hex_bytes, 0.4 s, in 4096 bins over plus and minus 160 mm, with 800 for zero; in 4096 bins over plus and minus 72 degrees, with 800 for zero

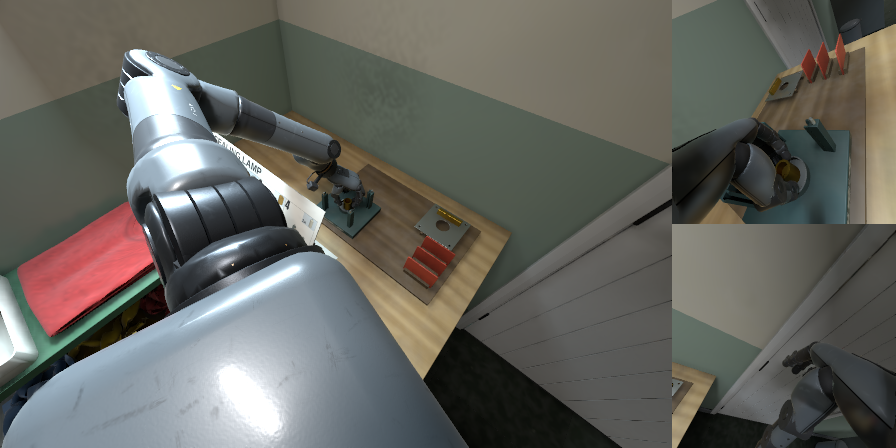R 472 138 212, 0 100 0, 86 0 51, 96, tips 17 -13 122, 29 106 123, 6 107 125, -18 107 121. L 35 641 535, 0 100 0, -100 0 -6, 29, tips 17 -24 123, 26 -70 125, 6 -69 125, -13 -40 66. Base. Head 59 55. Camera 698, 0 82 57, 100 0 0

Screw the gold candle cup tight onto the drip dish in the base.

800800800800800800000800800800800800800800800800800800800800800800800800800CDF8027C280080384F80180082E7FB800800800800800800800800
